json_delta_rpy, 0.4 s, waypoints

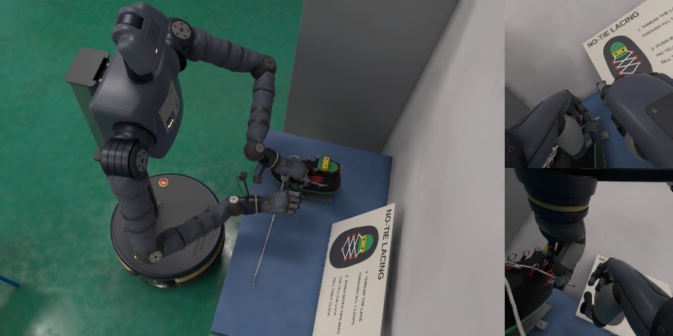R 564 -63 116, 78 34 -53, 57 0 82, 4, tips 17 33 106, 18 61 108, 7 43 74, -10 41 65, -22 40 59. L 560 -13 111, 40 -11 -91, -92 -9 -39, 0, tips 17 -37 106, 19 -53 108, 7 -44 67, -10 -41 60, -22 -41 55. Base. Camera 519 -817 1637, -8 48 -87, 97 23 4

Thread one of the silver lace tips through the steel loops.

{"right": {"position": {"x": -20.1, "y": -58.1, "z": 37.4}, "rotation": {"roll": 0.6, "pitch": 0.1, "yaw": -10.1}, "grip": 0.05, "thumb": {"thumb_x": 0.1, "thumb_y": -0.4, "thumb_z": 0.1}, "index": {"index_x": 0.0, "index_y": -0.1, "index_z": -0.1}, "middle": {"middle_x": 0.0, "middle_y": 0.4, "middle_z": -0.1}, "ring": {"ring_x": 0.0, "ring_y": -0.5, "ring_z": 0.3}, "little": {"little_x": 0.1, "little_y": 0.1, "little_z": 0.4}}, "left": {"position": {"x": 3.1, "y": -13.6, "z": 38.3}, "rotation": {"roll": -7.7, "pitch": -2.7, "yaw": -8.5}, "thumb": {"thumb_x": 0.1, "thumb_y": -1.6, "thumb_z": -1.3}, "index": {"index_x": 0.0, "index_y": 1.5, "index_z": -1.5}, "middle": {"middle_x": -0.1, "middle_y": 0.0, "middle_z": 0.4}, "ring": {"ring_x": -0.2, "ring_y": 0.9, "ring_z": 1.1}, "little": {"little_x": 1.3, "little_y": 1.0, "little_z": 0.3}}, "base": {"forward": 0.0, "left": 0.0, "turn_left": 0.1}}
